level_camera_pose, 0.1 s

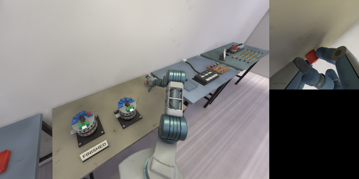R 141 671 858, -34 53 77, -21 -85 49, 0, tips 0 29 121, 18 0 161, 0 45 158, -19 0 161. Base. Camera 692, 0 68 73, 100 0 0
R535668464466553577479415549000t500500500i500500500m500500500r500500500 B500500500

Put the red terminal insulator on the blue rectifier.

R535662464465553577478415549000t500500501i487500494r513500495
